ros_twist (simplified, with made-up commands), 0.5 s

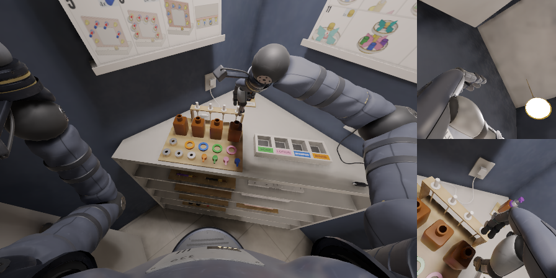R 529 -130 1062, 0 0 -100, 100 -1 0, 40, tips 14 19 124, 23 74 125, 6 75 125, -10 40 66, -21 39 60. L 343 221 1435, 33 -63 70, 20 -68 -71, 96, tips 15 12 123, 21 -106 124, 4 -106 125, -13 -107 122, -28 -104 102. Camera 126 -2 1393, 62 -3 -78, -4 -100 0

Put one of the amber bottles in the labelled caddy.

right_twist: {linear: {x: -0.026, y: -0.150, z: 0.000}, angular: {x: 0.00, y: 0.00, z: -0.27}}
right_gripper: {position: 0.040}
right_thumb: {thumb_x: 0.000, thumb_y: 0.000, thumb_z: 0.000}
right_index: {index_x: 0.000, index_y: 0.000, index_z: 0.000}
right_middle: {middle_x: 0.000, middle_y: 0.000, middle_z: 0.000}
right_ring: {ring_x: 0.000, ring_y: 0.000, ring_z: 0.000}
right_little: {little_x: 0.000, little_y: 0.000, little_z: 0.000}
left_twist: {linear: {x: 0.067, y: -0.092, z: 0.000}, angular: {x: 0.00, y: 0.00, z: -0.27}}
left_gripper: {position: 0.096}
left_thumb: {thumb_x: 0.000, thumb_y: 0.000, thumb_z: 0.000}
left_index: {index_x: 0.000, index_y: 0.000, index_z: 0.000}
left_middle: {middle_x: 0.000, middle_y: 0.000, middle_z: 0.000}
left_ring: {ring_x: 0.000, ring_y: 0.000, ring_z: 0.000}
left_little: {little_x: 0.000, little_y: 0.000, little_z: 0.000}
